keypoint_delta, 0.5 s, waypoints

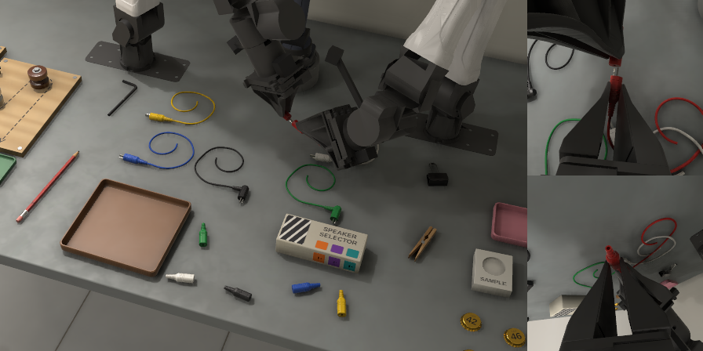R 60 876 985, 47 85 -24, 72 -21 66, 12. L 98 887 959, -70 66 28, 64 39 67, 12. Camera 938, 2 73 69, 100 -3 0

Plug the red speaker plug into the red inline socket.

R500500500503499503496501497 L500499498491493493505501505
